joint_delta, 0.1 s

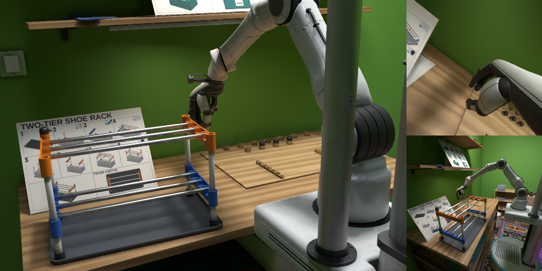R joints -2 34 86 -4 27 -9, 800 48 177, 0 1 -100, 100 4 0, 36, tips 21 38 176, 34 95 178, 9 95 178, -14 57 94, -30 56 85. Torso joints 544. Base. Camera -599 631 602, 88 -37 -29, -40 -92 -4

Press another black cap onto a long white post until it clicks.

R541530471511501479500t500500500i500500500m500500500r500500500l500500500 B500500500
